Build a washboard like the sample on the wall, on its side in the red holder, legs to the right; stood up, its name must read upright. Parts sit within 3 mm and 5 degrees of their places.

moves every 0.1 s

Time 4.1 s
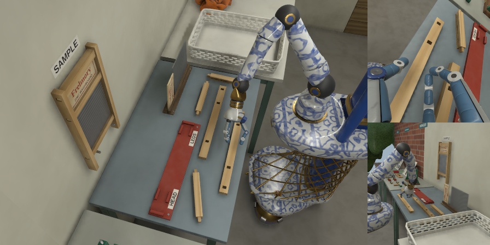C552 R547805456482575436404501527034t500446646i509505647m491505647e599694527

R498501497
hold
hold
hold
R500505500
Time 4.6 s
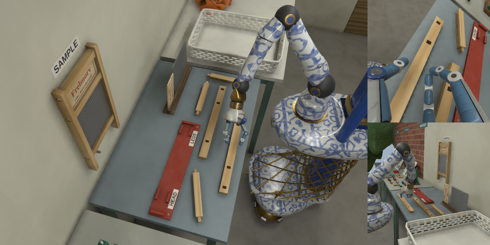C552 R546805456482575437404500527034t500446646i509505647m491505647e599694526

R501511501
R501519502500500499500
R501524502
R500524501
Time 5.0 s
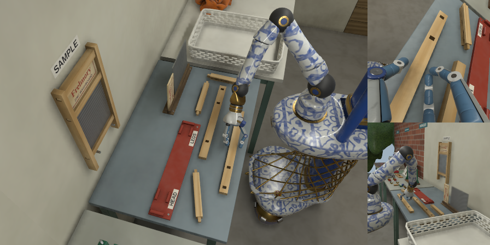C552 R547812456483575436404501527034t500446646i509505647m491505647e594700530

R500519501
R500513501
R500507500
R500503500
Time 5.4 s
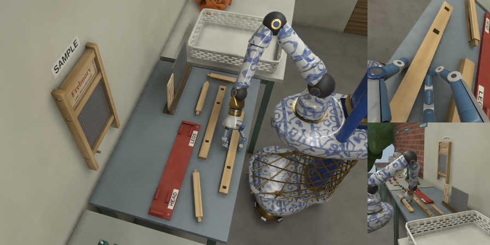C552 R547818456483575436404501527034t500446646i509505647m491505647e590706534

hold
hold
Rt500511501i498499500m502499500
Rt500517502
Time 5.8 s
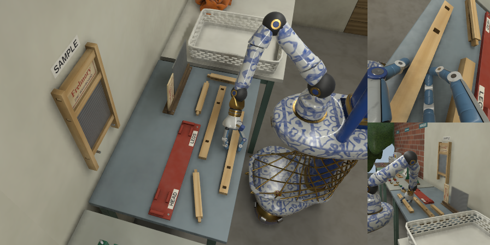C552 R547818456482575437404501527029t500451647i508505647m492505647e590707534

Rt500517501
Rt500517500
Rt500519498i499497499m501497499
Rt500521497i498495498m502495498
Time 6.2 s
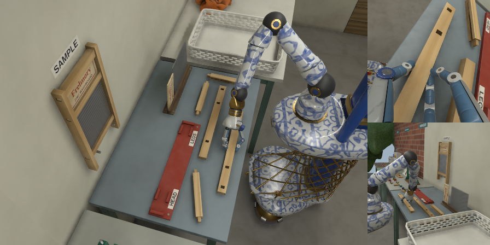C552 R547818456483575437404501527025t500461649i508508648m493508648e590707534

Rt500520496i497491497m502491497
Ri497487495m503486495
Ri496483494m504483494
Ri494482492m505483493
hold
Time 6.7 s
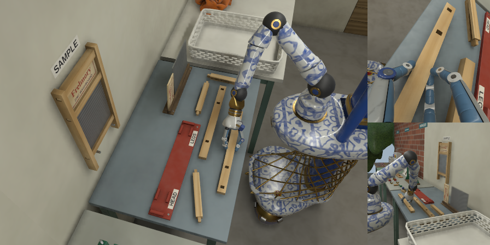C552 R547818456483575437404501527024t500461650i508507647m493507647e590706534

hold
R501497500
R501492500
R500485500
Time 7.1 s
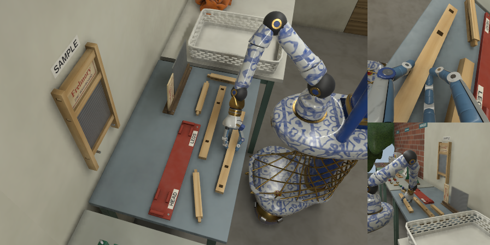C552 R547817456483575437404501527023t500459650i507505647m493505647e591705533

R500478500
R500474499500499500500
R500474499
R500479500
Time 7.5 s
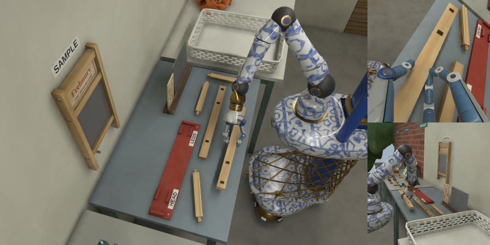C552 R547807456483576437404501527023t500459650i507505647m493505647e597696527

R500484501
R500491500
hold
hold
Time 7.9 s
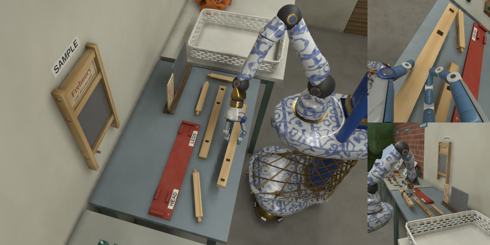C552 R547803456483576437404501527023t500459650i507505647m493505647e600692525

hold
hold
R500494501e501495501
R500487501e501487501
R501481500e500481500
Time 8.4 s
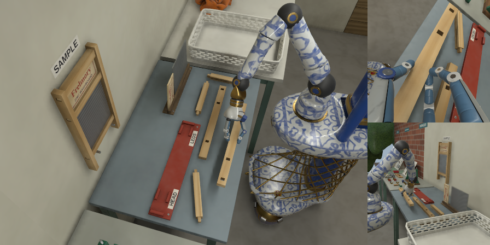C552 R547800456483576437404501527023t500459650i507505647m493505647e600690525

R501481500e499481500
R500486500e499486500
hold
hold
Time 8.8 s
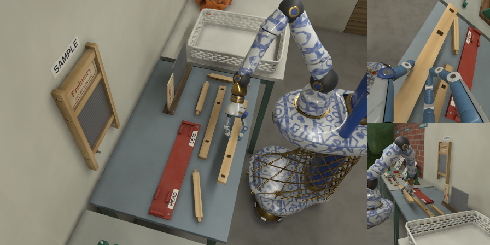C552 R547795456483576437404501527023t500459650i507505647m493505647e600684525

hold
hold
hold
B503506496
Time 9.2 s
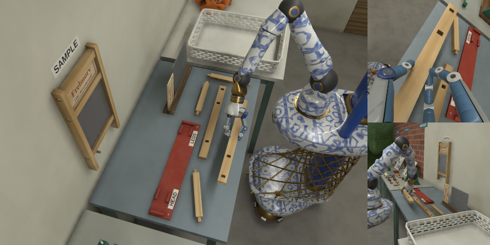C552 R547795456483576437404501527023t500459650i507505647m493505647e600685525

B508518486
B514532476
B519543467
R500500499 B523550462
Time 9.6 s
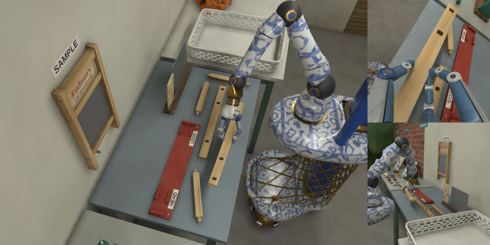C552 R538795452479575438406501533023t500459650i507505647m493505647e595685517

B524551461
B522548463
B518540469
B512529478
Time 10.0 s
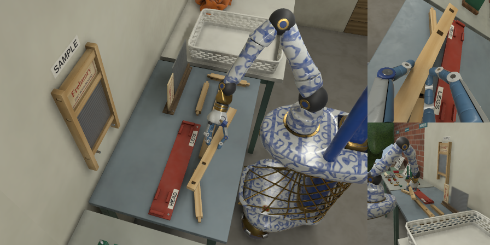C552 R523795447473576441410501543023t500459650i507505647m493505647e587685506

B506514490
hold
hold
hold
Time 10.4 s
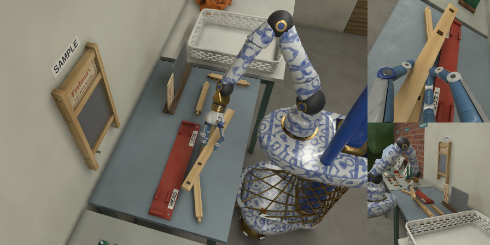C552 R521795446471575441410501544023t500459650i507505647m493505647e585685504

hold
hold
hold
hold
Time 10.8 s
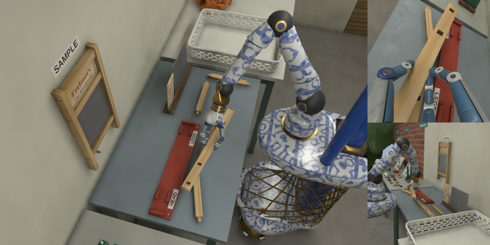C552 R521795446472576441410501544023t500459650i507505647m493505647e585685504

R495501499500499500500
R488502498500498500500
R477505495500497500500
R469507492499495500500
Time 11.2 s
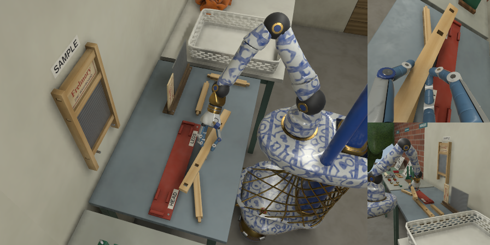C552 R516796445473576440409501542023t500459650i507505646m493505647e581687503

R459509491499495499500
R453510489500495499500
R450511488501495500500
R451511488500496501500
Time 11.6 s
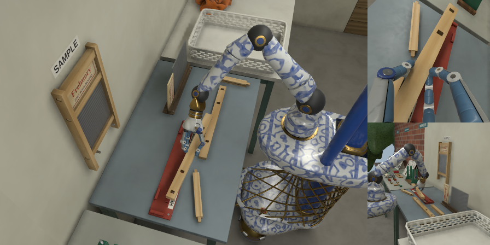C552 R497801441480576438406502534023t500459650i507505646m493505647e565696496

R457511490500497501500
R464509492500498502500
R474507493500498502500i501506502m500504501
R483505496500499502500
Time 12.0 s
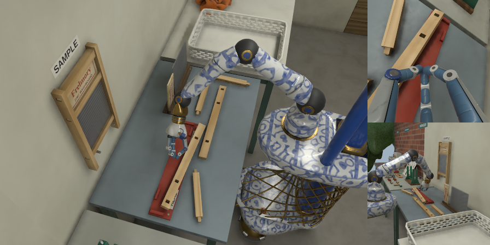C552 R482805437482575437404501529009t500479645i506494643m493495644e555707491

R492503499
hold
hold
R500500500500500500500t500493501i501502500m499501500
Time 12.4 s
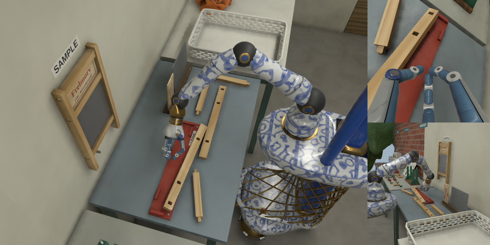C552 R480806437481575437404500529008t500480645i507503646m493504646e554709490

Rt500481502
Rt500479502
Rt500479501
Rt500482499
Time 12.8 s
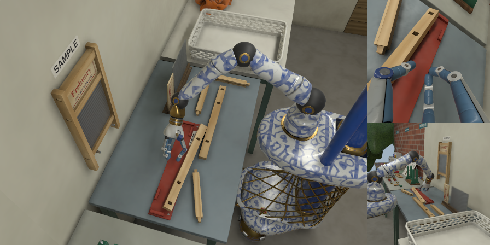C552 R479806437481575437404501529025t500458647i508505646m492505646e554709490

Rt500487499
hold
Rt500498500
hold
hold
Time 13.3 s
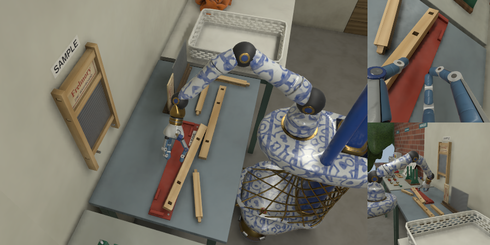C552 R479806437481575437404500529033t500446646i508505646m492505646e554709490

R505499500500501503500
R513498499501502507500
R523497499503503511500
R530498499504503515500
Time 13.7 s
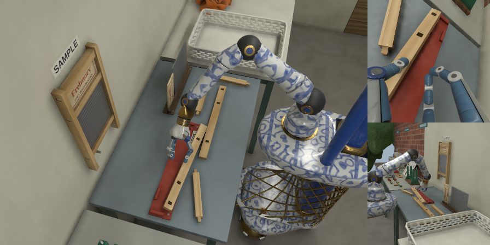C552 R486806437470574440406488532033t500446646i508505646m492505646e558704495

R534499499504504517500
R532501500503504516500
R521506501502502512500
R509512502502501508500
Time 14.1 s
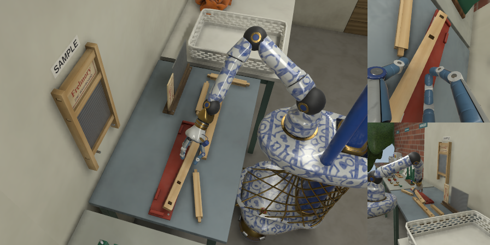C552 R496807436453569445412467534033t500446646i508505646m492505646e568710514

R500517501
R496517501
R496513501
R498508501
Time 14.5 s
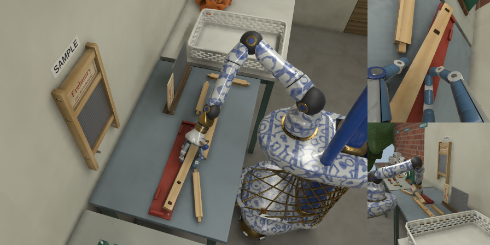C552 R495813437452568445413466534033t500446646i508505646m492505646e566718518

R499503501
hold
hold
hold
Rt500520500i499499500m501499500
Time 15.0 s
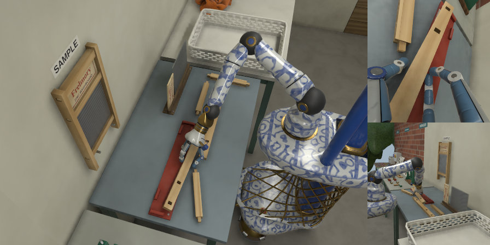C552 R495813437452568445413466534033t500446646i508505646m492505646e566719519

Rt500517501
Rt500517501
Rt500516500i498498500m501498500
Rt500517499i496495499m501492499
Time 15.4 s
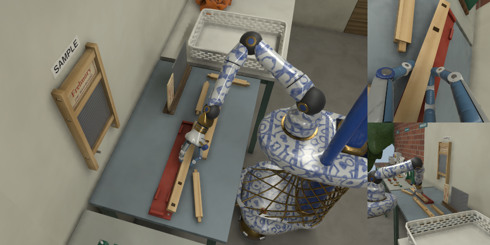C552 R495813437452568445412466534026t500461649i508508648m492509648e566719518

Rt500519498i495492499m501488498
Ri495488496m503484495
Ri494484494m506482493
Ri496483493m507482492
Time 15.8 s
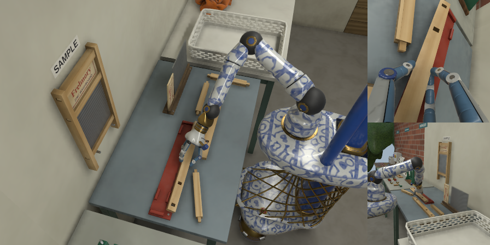C552 R495813437452568445412466534024t500461650i508507649m493508648e566718518

hold
hold
R500497499
R500493499
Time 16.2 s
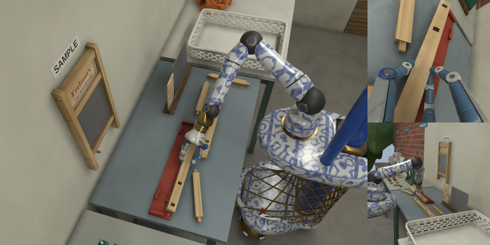C552 R495813437452568445412466534024t500459651i508504648m493506647e566718518

R498488499499501499500
R496484500498502497500
R492483500498502494500
R489483499497502491500
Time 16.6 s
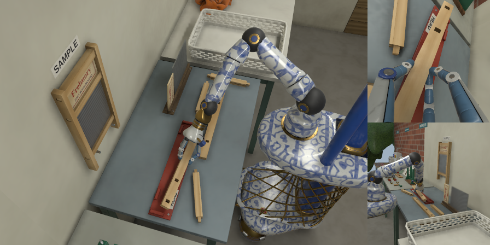C552 R492807437455570445411472537023t500458651i508504647m493505647e566710513

R484486499497502489500
R480490499497501488500
R478494500496499488500
R478498500496497489500
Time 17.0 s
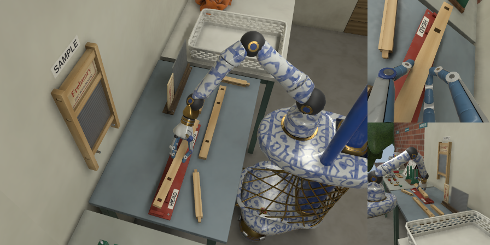C552 R485804437467573440408490538023t500458651i508504647m493505647e561701496

R482502501497495492500
R486505501498494494500
R491506501498494496500
R495505501499496498500
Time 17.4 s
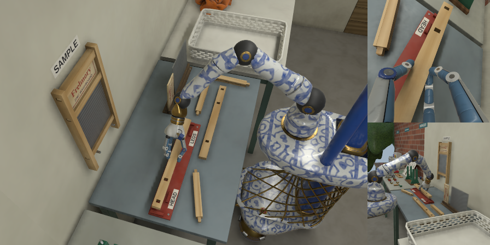C552 R480806437479574436405499530023t500458651i508504647m493505647e555707491

R498502500499498499500
hold
hold
R500499501
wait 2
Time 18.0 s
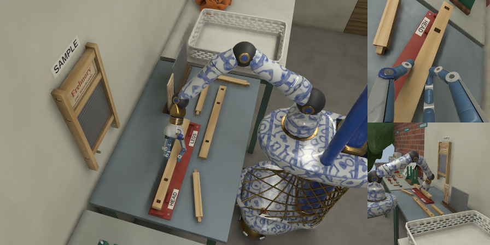C552 R479806437480573435404500529023t500458651i508504647m493505647e554709491

hold
R500501501500500498500
R501504502500500496500
R501508503500501494500
R502511504499501493500
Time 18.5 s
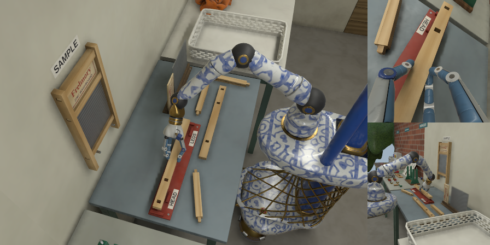C552 R480808438483574435405505530023t500458651i508504647m493505647e552710490

R502512503499501494500
R501512502500501496500
R501510501
R500509500
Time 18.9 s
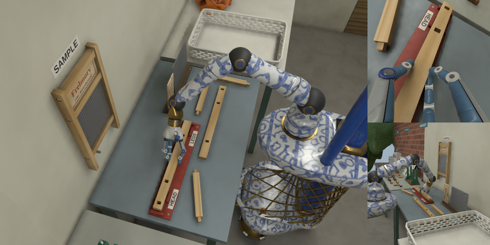C552 R480813439487575435406511531023t500458651i508504647m493505647e550714489

R500508500
R500507500
R500504501
R501503501
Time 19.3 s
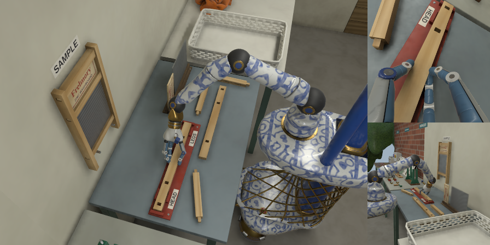C552 R480816439487575435406511531023t500458651i508504647m493505647e549717489

hold
R500501500i499501499m499499500
Ri498501498m498498499
R500501500i498501497m497497499
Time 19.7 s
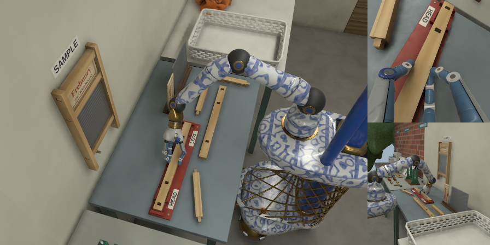C552 R480816439487575435406511531024t500460651i508506647m494507647e549717489

Rt500497500i504502499m496498500
Rt500479498i507500499m495497500
Rt500477498i508498499m494497501
Rt500478497i502498500m493498502
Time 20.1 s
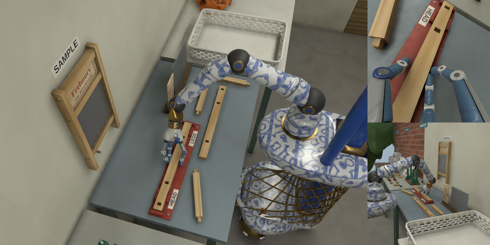C552 R480816439487575435406511531037t500444650i513507646m493505645e549717489

Rt500491498i498499501m492501504
Rt500501500i496500501m492502504
Rt500505501m493503505
Rm493505504
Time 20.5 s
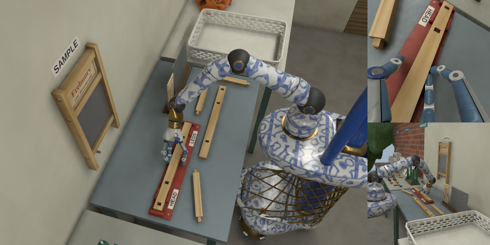C552 R480816439487575435406510531040t500437649i511506647m493505647e549717489

Rm493507504
Rt500501500m492508504
Rm491509503
Rm490509503
hold
Rm489507503
R499500500m488505504
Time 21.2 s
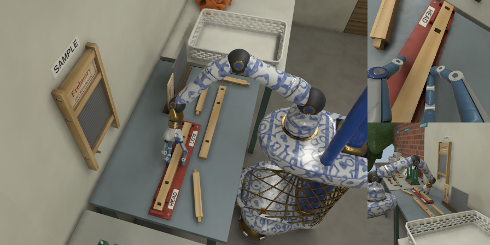C552 R480816439487575435406511531040t500440649i510506646m493509646e549717489

R498497501m488503505
R498491502m491500504
R499484503m496497503
R504478508500502498500t500501500m503495500
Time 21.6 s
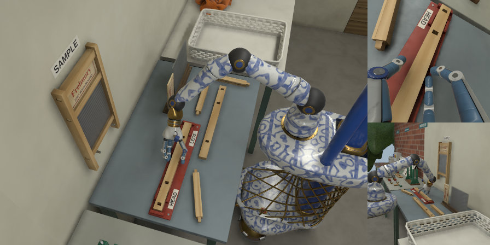C552 R480813440487575435406511531045t500440649i510506646m484509650e550714489

R509475514501504496500t500505499m506497497
R516477524502507494500t500507499
R522480532503509492500t500507498
R527484539504511492500
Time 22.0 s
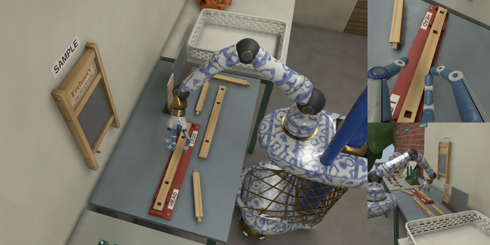C552 R486803449487578438410517541036t500447648i510506646m490506647e557703491

R529486544504513492500t500503499
R530488546504514493500
R531489546504515494500
R532490546504515496500
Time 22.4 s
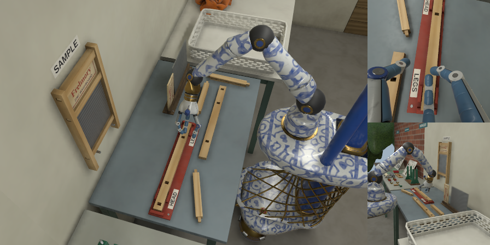C552 R498798467482582446422522559034t500449647i510506646m490506647e569691494

R532490547503516497500
R531492548503517499500
R531493547503517500500
R532494547503517501500
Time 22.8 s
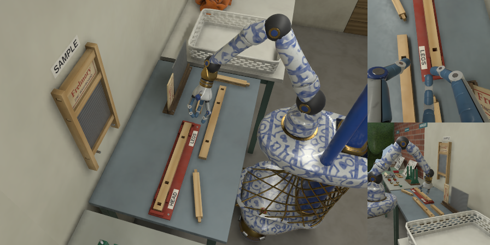C552 R510795484472584454437520575034t500449647i510506646m490506647e583682497

R532496547502517502500
R531497548502518503500
R530499548502518503500
R530500547503518503500
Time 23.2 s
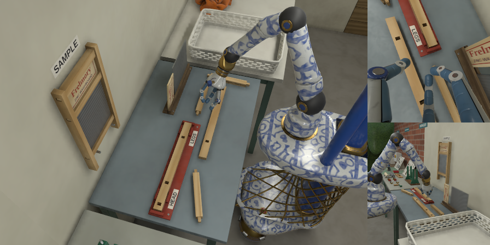C552 R525793507457584467460515591034t500449647i510506646m490506647e595677499

R530502547502518504500
R530503548502518505500
R529505548502518505500
R528507548503518505500
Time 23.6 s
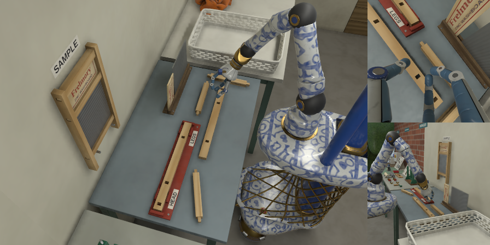C552 R537794527444581482485511598034t500449647i510506646m490506647e604677504

R528509548503518505500
R527510548503518505500e514507518
R526512547503517505500
R525514547504516505500
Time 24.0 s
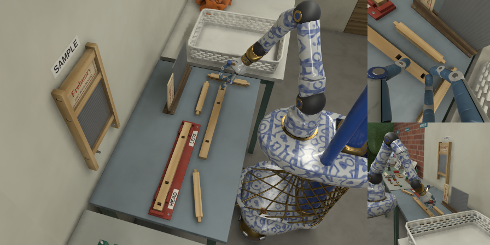C552 R547797544437578498506507600034t500449647i510506646m490506647e611680512

R524515547505515504500
R521514542505514504500
R517513535504511503500
R511510526503508502500
